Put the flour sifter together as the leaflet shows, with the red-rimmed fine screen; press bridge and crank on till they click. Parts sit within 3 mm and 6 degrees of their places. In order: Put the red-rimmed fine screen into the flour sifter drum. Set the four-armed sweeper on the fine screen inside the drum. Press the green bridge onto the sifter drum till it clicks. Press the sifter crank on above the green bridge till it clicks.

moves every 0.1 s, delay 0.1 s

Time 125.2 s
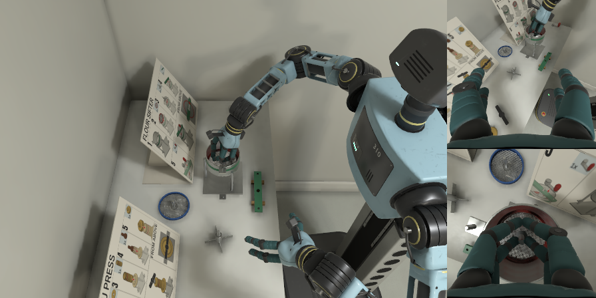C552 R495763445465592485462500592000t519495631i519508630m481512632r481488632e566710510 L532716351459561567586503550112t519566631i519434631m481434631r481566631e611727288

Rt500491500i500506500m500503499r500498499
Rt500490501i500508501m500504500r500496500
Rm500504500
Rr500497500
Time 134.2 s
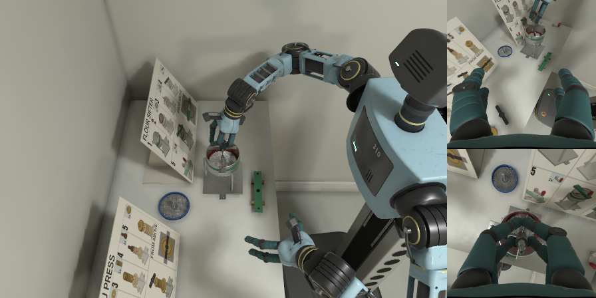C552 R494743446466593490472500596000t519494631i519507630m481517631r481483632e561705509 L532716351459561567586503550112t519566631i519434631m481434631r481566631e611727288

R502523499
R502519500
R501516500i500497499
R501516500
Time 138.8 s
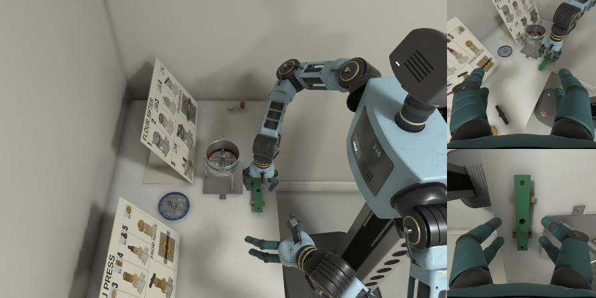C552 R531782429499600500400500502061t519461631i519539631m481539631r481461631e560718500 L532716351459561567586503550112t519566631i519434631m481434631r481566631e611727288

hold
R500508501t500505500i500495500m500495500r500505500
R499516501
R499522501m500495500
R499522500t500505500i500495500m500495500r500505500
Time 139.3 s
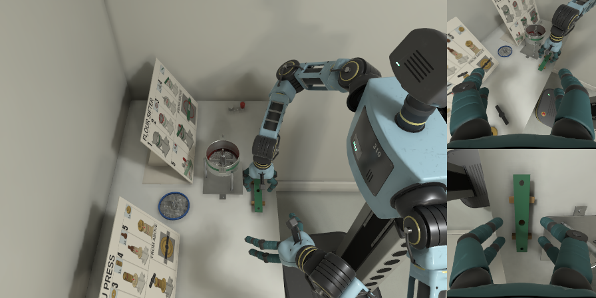C552 R531784429500600500400500502055t519465631i519536631m481536631r481464631e560718499 L532716351459561567586503550112t519566631i519434631m481434631r481566631e611727288

R501521500t500505500i500495500m500495500r500505500
R501519500500500500500t500505500i500495500m500495500r500505500
R501513500t500505500i500495500m500495500r500505500
Rt500506500i500495500m500495500r500505500
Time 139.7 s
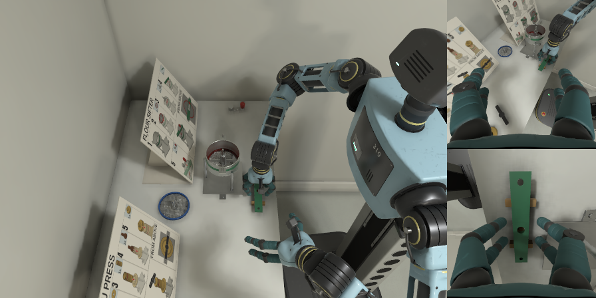C552 R531791429500600500400500502045t519470631i519531631m481531631r481469631e560720498 L532716351459561567586503550112t519566631i519434631m481434631r481566631e611727288

Rt500506500i500494500m500495500r500506500
Rt500506500i500494500m500494500r500506500
Rt500506500i500494500m500494500r500506500
Rt500506500i500494500m500494500r500506500
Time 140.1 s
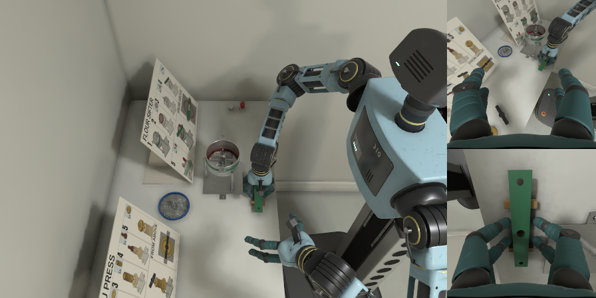C552 R531793429500600500400500502032t519477631i519525631m481525631r481475631e561721498 L532716351459561567586503550112t519566631i519434631m481434631r481566631e611727288

Rt500506500i500494500m500494500r500506500
Rt500501500i500499500m500494500r500506500
Rt500509497i500486496m500487496r500513496
Rt500525487i500463479m500464480r500535480
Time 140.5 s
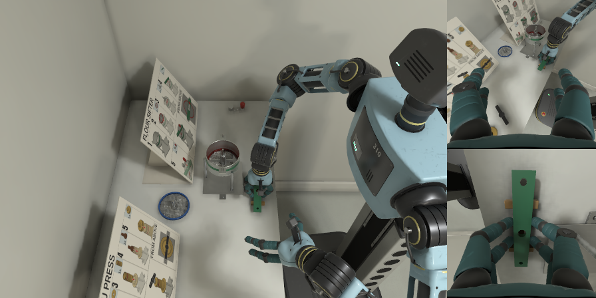C552 R531793429500600500400500502025t519481632i519522632m481521632r481480632e561721498 L532716351459561567586503550112t519566631i519434631m481434631r481566631e611727288

Rt500537476i500448459m500450459r500550459
Rt500539472i500447451m500448451r500552452
Ri500447451m500448451
hold
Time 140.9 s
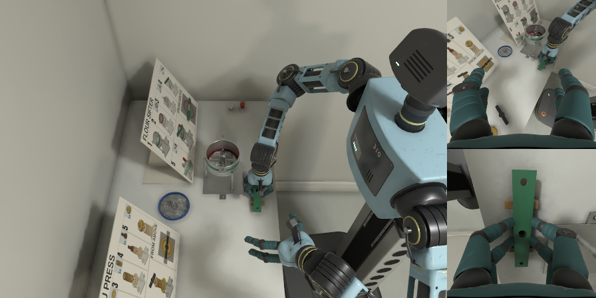C552 R531793429500600500400500502020t519484630i519520631m481519631r481483631e561721498 L532716351459561567586503550112t519566631i519434631m481434631r481566631e611727288

R501498501t500537474r500550453
R501494501
R501486501
R501476500
R501463500499500503500
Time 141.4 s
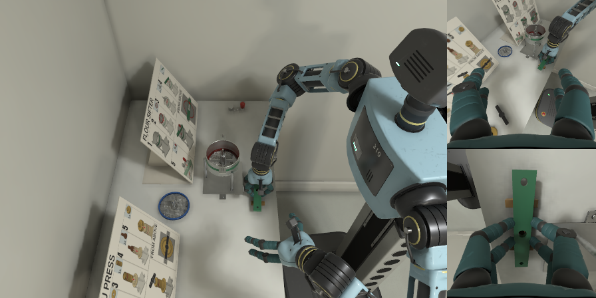C552 R531791429500600500400500502020t519484630i519520631m481519631r481483631e561720498 L532716351459561567586503550112t519566631i519434631m481434631r481566631e611727288

R501450500499500508500
R501441501498500511500
R499436502498500513500
R495435505498500511500
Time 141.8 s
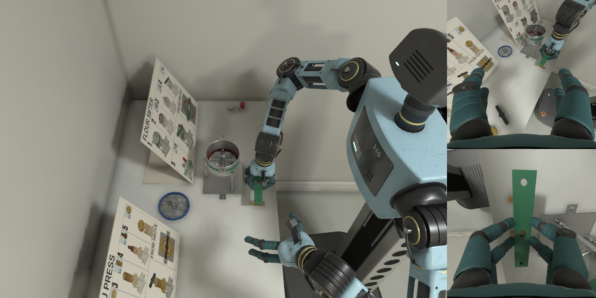C552 R530777429493600498400493502020t519484630i519520631m481519631r481483631e560716502 L532716351459561567586503550112t519566631i519434631m481434631r481566631e611727288

R488436508498499509500
R478442514e496479509
R467450520500499501500
R457461525501500496500
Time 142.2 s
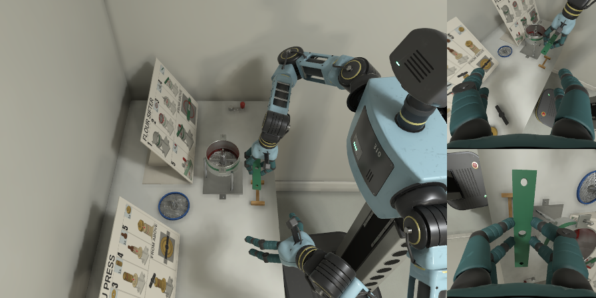C552 R527756431482598496402482502020t519484630i519520631m481519631r481483631e559708506 L532716351459561567586503550112t519566631i519434631m481434631r481566631e611727288

R449472529502500493500
R446483530502500490500
R448490529503499488500
R457496524502499489500
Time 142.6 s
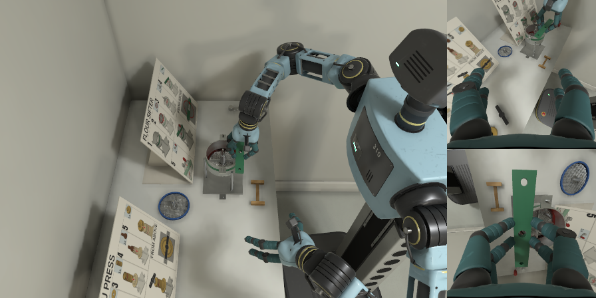C552 R513746439487599497401487501020t519484630i519520631m481519631r481483631e556703506 L532716351459561567586503550112t519566631i519434631m481434631r481566631e611727288

R469502518502500492500
R482505511
hold
hold
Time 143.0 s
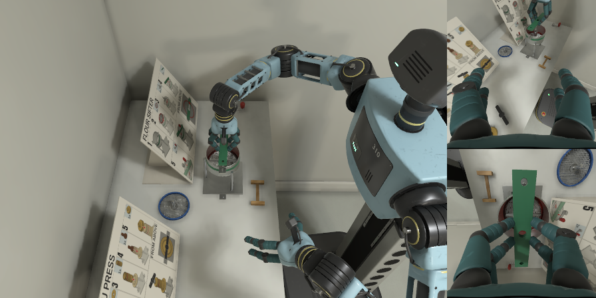C552 R499746446500600499400500501020t519484630i519520631m481519631r481483631e551703502 L531716351459561567586503550112t519566631i519434631m481434631r481566631e611727288

R500500501
Rt500537475i500447450m500448450r500550454
hold
hold
hold
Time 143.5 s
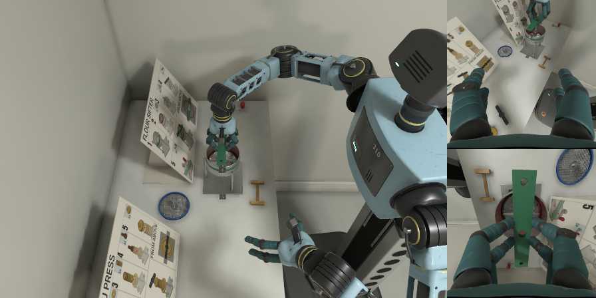C552 R498746447500600500400500501020t519484630i519520631m481519631r481483631e551703502 L532716351459561567586503550112t519566631i519434631m481434631r481566631e611727288

R502507499500497500500
R503514498501496500500
R503517498501496500500
R502516498
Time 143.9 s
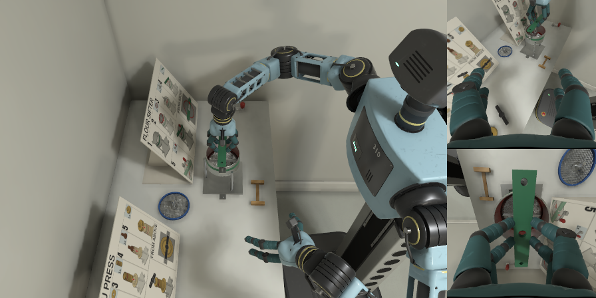C552 R498749447500600500400500498020t519484630i519520631m481519631r481483631e551703501 L532716351459561567586503550112t519566631i519434631m481434631r481566631e611727288

R501515499
R501514500
R501514500
R501513501
